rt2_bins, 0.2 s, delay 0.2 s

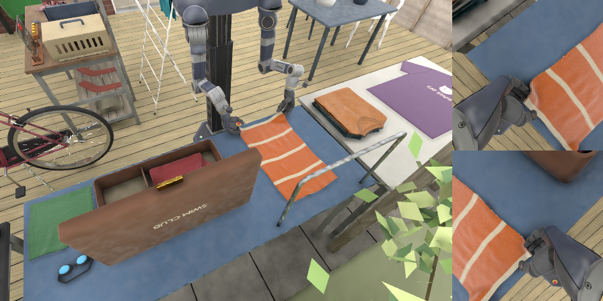R 446 -129 851, 16 82 -54, 27 -57 -78, 32, tips 15 23 124, 21 70 125, 4 71 125, -13 71 122, -28 72 109. L 441 136 851, 19 -82 -54, -24 -57 78, 32, tips 15 -23 125, 21 -71 125, 4 -70 125, -13 -71 122, -27 -73 109. Base. Camera 1215 -615 1806, -54 29 -79, 44 90 2

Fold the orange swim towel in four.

0 127 115 131 127 127 128 170 128 128 128 128 128 128 128 128 128 128 128 128 128 128 128 127 141 132 128 127 128 169 128 128 128 128 128 128 128 128 128 128 128 128 128 128 128 128 128 128
